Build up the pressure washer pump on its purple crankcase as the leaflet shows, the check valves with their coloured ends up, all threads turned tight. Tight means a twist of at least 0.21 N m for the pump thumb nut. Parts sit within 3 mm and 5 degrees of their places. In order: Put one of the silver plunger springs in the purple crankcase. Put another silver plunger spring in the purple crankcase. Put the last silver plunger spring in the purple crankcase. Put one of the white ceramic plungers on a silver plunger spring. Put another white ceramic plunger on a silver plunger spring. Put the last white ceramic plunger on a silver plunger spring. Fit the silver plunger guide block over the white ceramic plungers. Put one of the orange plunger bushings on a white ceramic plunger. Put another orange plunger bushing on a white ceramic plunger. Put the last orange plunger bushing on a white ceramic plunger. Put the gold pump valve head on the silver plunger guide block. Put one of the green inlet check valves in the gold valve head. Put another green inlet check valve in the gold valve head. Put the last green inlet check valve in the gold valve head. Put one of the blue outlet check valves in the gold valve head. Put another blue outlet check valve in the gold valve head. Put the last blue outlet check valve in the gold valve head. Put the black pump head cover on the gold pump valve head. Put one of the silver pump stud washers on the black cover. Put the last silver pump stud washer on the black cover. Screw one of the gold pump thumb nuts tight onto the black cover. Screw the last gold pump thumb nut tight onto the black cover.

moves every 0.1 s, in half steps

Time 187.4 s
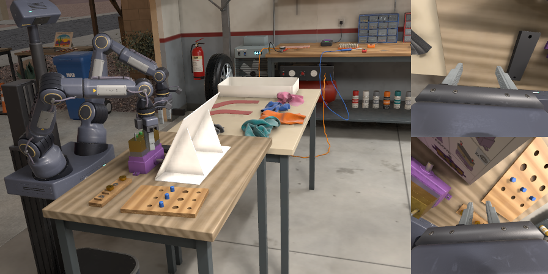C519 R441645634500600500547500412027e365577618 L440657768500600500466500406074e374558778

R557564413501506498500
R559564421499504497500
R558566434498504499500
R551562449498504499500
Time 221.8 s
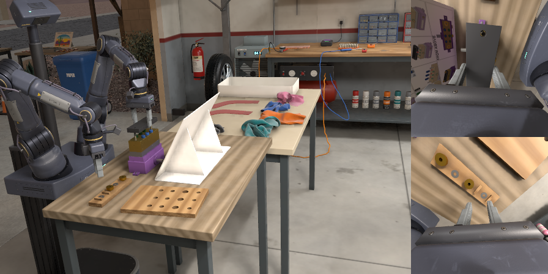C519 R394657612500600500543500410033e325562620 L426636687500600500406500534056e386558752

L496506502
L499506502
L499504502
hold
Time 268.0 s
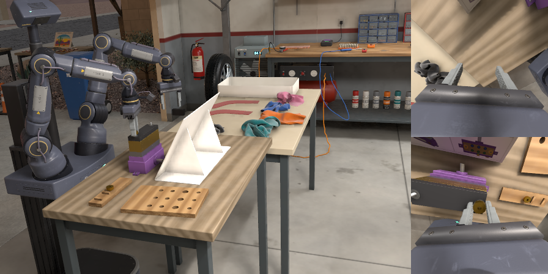C519 R420639671500600500482500402027e347557650 L449639767500600500410500457074e375558777

R496500500500608500500
R496500500500610500500
R496500500500608500500e496496530
R496500500500608500500
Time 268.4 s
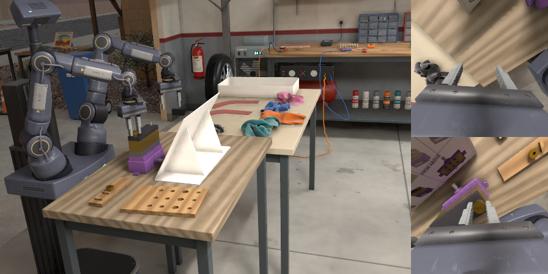C519 R420639671500600499416500445027e346556656 L449639767500600500410500457074e375557777

R496500500500608500500
R496500500502608501500
R496500500500608500500
R496500500500606500500
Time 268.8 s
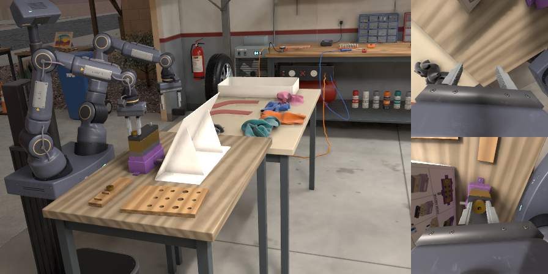C519 R420639671500600500403500523027e346556661 L449639767500600500410500457074e375557777

R496500500500608500500
R496500500500608500500
R496500500500606500500
R497500498500608500500e499504544
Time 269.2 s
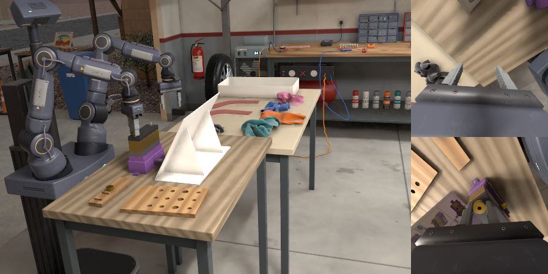C519 R419639671500600500450500586027e345556668 L449639767500600500410500457074e375557777

R497500498500604500511e500510563
R497500498500568500500e500512558
R498500499500532500500
hold
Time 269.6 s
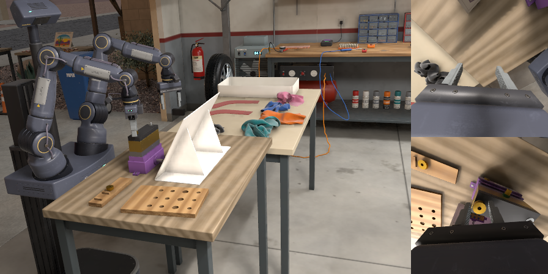C519 R419640671500600500491500600038e345558678 L449639767500600500410500457074e375558777

hold
R497498498
hold
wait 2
R498500499500456500500e502502508
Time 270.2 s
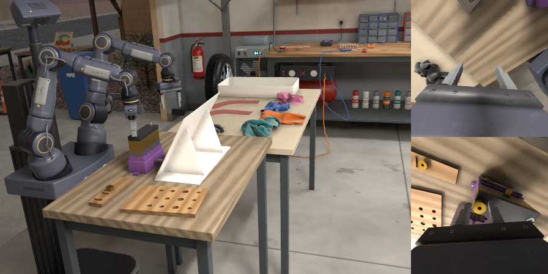C519 R419639671500600500486500599038e345558678 L449639767500600500410500457074e375558777

R498500499500410500500
R497498501500394500500
R497498498500394500500
R497498498501394498500
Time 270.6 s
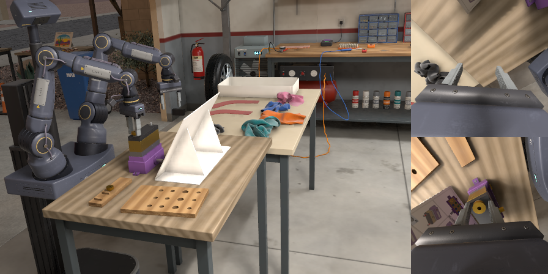C519 R419640671499600500420500560038e345557673 L449639767500600500410500457074e375558777

R498500499501392498500
R498500499500392500500
R497498498500390500500
R497498498500392500500
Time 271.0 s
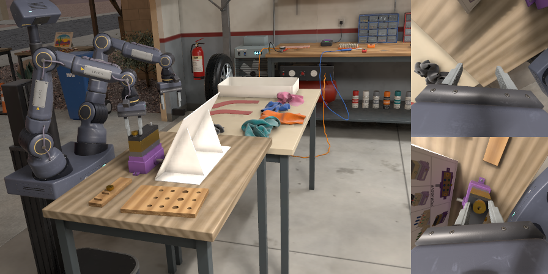C519 R419639671500600500401500483038e345556664 L449639767500600499410500457074e375558777

R497498498500394500500
R498500499500394500500
R498498499500392500500
R497498498500392500500
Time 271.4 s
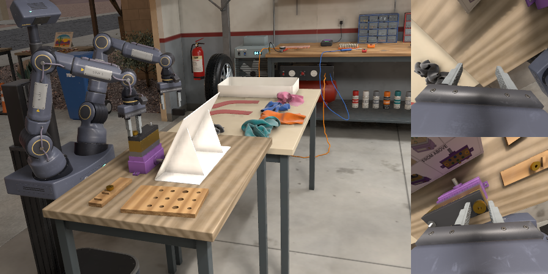C519 R420639671500600499444500417038e346556658 L449639767500600499410500457074e375558777

R497500498500394500500
R497500498500392500500
R496498500500392500500
R497498498500392500500
